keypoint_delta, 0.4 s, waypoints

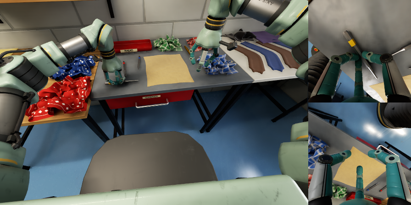R 207 301 456, 0 100 0, -99 0 -16, 48, tips 0 -32 147, 27 16 146, -28 16 146. L -198 416 471, 0 100 0, -14 0 99, 7, tips 0 15 145, 6 -7 142, -6 -7 142. Base. Head -5 51. Camera 1211, 0 78 62, 100 0 0

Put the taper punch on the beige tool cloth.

R500500500504500501495500499t500500500i500500500m500500500 L498495499504501493502500507t500489494i491509493m509508493
